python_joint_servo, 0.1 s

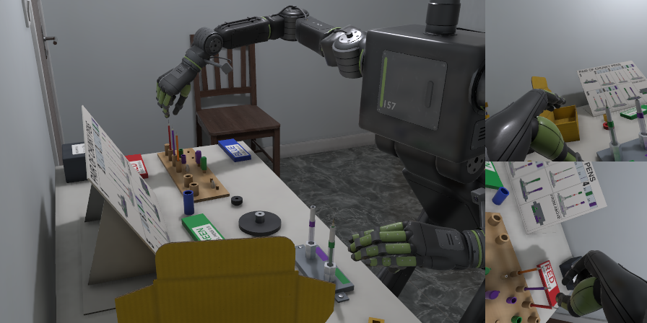R joints 64 105 -68 106 84 -45 -14, 392 -564 175, 9 -33 -94, 97 25 0, 6, tips 15 32 124, 15 62 125, 7 44 75, -10 41 66, -21 39 60. L joints -14 13 23 127 83 -58 -26, 396 199 123, 42 -67 -61, -74 14 -66, 96, tips 15 12 123, 21 -106 124, 4 -106 125, -13 -107 122, -28 -104 102. Torso joints 393. Base. Camera 967 656 600, -51 -76 -40, -83 56 -1
right.servo_j([1.115, 1.832, -1.181, 1.851, 1.474, -0.789, -0.247])
right.gripper.move(0.006)
right.move_thumb(0.015, 0.032, 0.124)
right.move_index(0.015, 0.062, 0.125)
right.move_middle(0.007, 0.044, 0.075)
right.move_ring(-0.010, 0.041, 0.066)
right.move_little(-0.021, 0.039, 0.060)
left.servo_j([-0.249, 0.232, 0.403, 2.221, 1.446, -1.005, -0.460])
left.gripper.move(0.096)
left.move_thumb(0.015, 0.012, 0.123)
left.move_index(0.021, -0.106, 0.124)
left.move_middle(0.004, -0.106, 0.125)
left.move_ring(-0.013, -0.107, 0.122)
left.move_little(-0.028, -0.104, 0.102)
torso.move(0.393)
base.move(0.000, 0.000, 0.000)

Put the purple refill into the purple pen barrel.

right.servo_j([1.115, 1.827, -1.176, 1.853, 1.469, -0.794, -0.240])
right.move_little(-0.021, 0.039, 0.059)
